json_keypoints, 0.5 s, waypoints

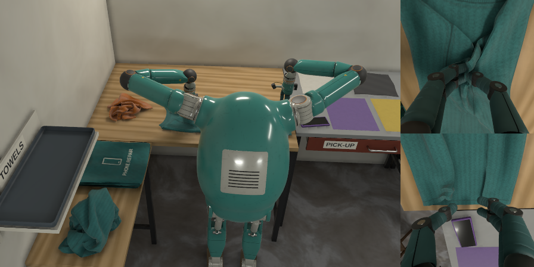R 393 -221 892, -1 1 -100, 100 4 -1, 36, tips 0 -27 146, 12 26 147, -12 26 146. L 353 271 835, 1 0 -100, 100 -5 1, 0, tips 0 6 147, 12 -6 147, -12 -6 147. Base. Camera -1319 87 2074, 77 6 -63, 8 -100 0
{"right": {"points": [394.2, -221.3, 1012.4, 364.7, -221.8, 892.8, 420.9, -219.5, 892.1], "thumb": [0.0, -27.2, 145.5], "index": [11.5, 26.2, 146.6], "middle": [-11.5, 25.9, 146.5]}, "left": {"points": [352.3, 270.4, 955.5, 363.1, 270.3, 835.5, 343.2, 271.3, 835.4], "thumb": [0.0, 6.2, 146.6], "index": [11.5, -5.8, 147.1], "middle": [-11.5, -6.2, 147.1]}, "base": [0.0, 0.0, 0.000]}

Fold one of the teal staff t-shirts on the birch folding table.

{"right": {"points": [394.2, -221.4, 1012.4, 364.5, -221.8, 892.8, 421.0, -219.5, 892.1], "thumb": [0.0, -27.3, 145.5], "index": [11.5, 27.0, 146.6], "middle": [-11.5, 25.8, 146.5]}, "left": {"points": [354.1, 270.5, 956.5, 365.0, 270.4, 836.6, 345.0, 271.5, 836.5], "thumb": [0.0, -22.1, 128.9], "index": [11.5, 16.4, 135.2], "middle": [-11.5, 14.7, 135.5]}, "base": [0.1, 0.0, 0.000]}
